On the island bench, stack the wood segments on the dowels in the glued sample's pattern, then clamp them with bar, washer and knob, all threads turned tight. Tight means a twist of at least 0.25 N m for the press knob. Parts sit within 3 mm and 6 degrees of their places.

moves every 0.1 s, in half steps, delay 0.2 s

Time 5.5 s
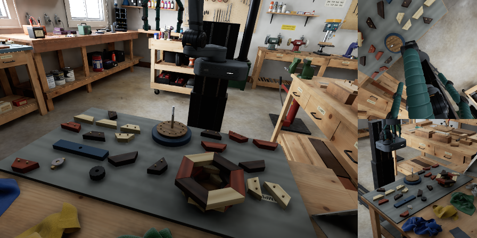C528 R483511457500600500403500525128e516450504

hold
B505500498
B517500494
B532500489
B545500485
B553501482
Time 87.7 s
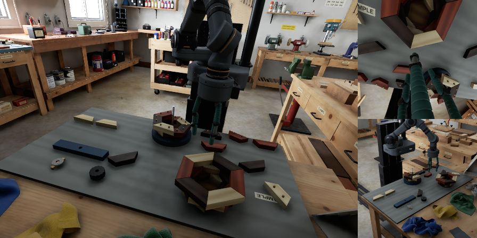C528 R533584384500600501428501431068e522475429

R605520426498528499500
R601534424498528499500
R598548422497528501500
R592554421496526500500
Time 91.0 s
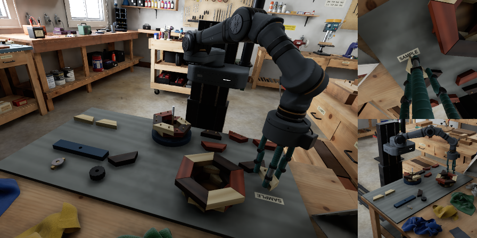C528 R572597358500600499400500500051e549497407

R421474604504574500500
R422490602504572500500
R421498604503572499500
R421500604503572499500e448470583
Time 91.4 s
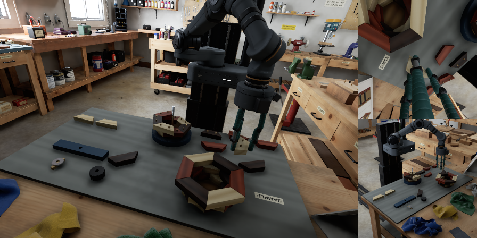C528 R556586380500600499414501551051e535480426

R419500603503574499500
R421500604503574499500
R423500601502572501500
R423500601502572501500
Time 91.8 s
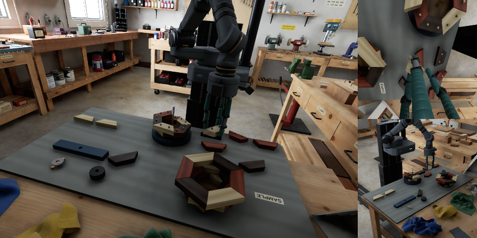C528 R538586402501600499454501589051e523472445

R423500601503572499500
R426500596503568499500
R438502581503558499500
R452506562502546501500
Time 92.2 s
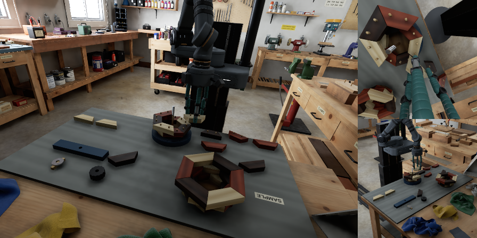C528 R521586424500600499508501600051e514466462

R470508538502528501500
R486510519502514501500
R494508506
hold
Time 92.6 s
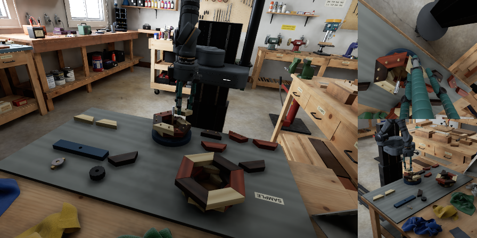C528 R510587438501600499541501591051e509463472

hold
hold
hold
R499500497
R497502493
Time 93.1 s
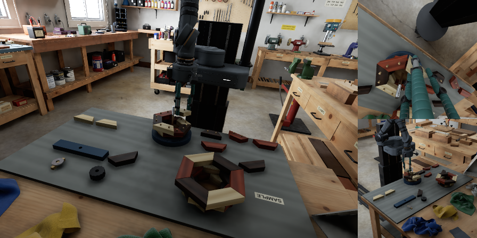C528 R509588439500600500544500590051e509464472

R495506492
R495508492
R498508496
R501510498
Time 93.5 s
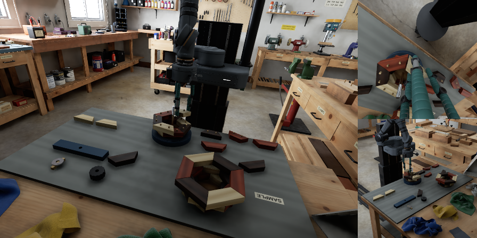C528 R509589438500600500544500590051e509464470

R500512500
R500512500
R500516500
R500518500
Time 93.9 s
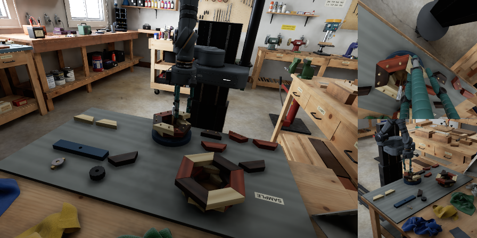C528 R508591437500600500543500590051e509466469

R500516500
hold
hold
R500506500
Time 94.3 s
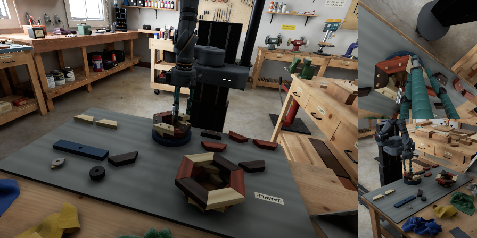C528 R508592437500600499544501590051e509467468

R499502502503498499510
hold
R500500500500500500500
hold
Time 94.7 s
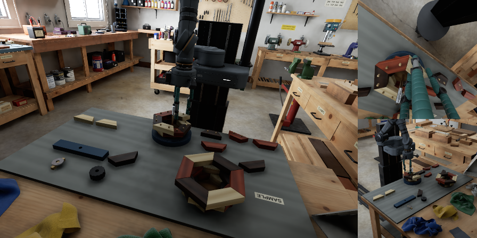C528 R508592437500600500543500590052e509467468

hold
hold
R500494500
R502486501
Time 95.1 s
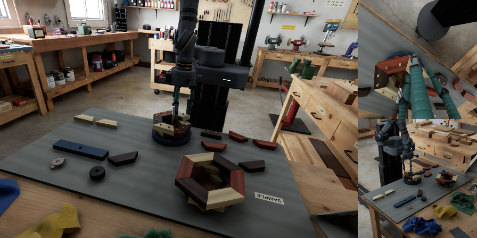C528 R508592437500600500543500590062e509467468

R508472503500494500500
R517460503500488500500
R533468504500474500500
R551482506502458501506
